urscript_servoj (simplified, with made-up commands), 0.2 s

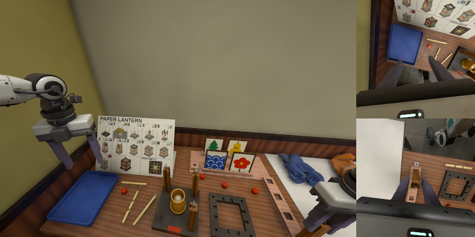R joints 101 121 -102 136 -96 92 39, 207 -455 923, 0 0 -100, 39 92 0, 39. L joints 119 29 -123 78 -61 80 -140, 540 200 1027, 0 0 -100, 0 -100 0, 80. Torso joints 380. Base. Camera 157 -24 1374, 83 -23 -50, -27 -96 0
right: servoj([1.7615, 2.1040, -1.7859, 2.3716, -1.6726, 1.6048, 0.6762])
right: rq_move(178)
left: servoj([2.0755, 0.5001, -2.1398, 1.3634, -1.0688, 1.3875, -2.4518])
left: rq_move(96)
set_torso([0.380])
set_base([0.000, 0.000, 0.0000])

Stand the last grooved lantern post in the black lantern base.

right: rq_move(192)
set_base([0.000, 0.000, -0.0001])
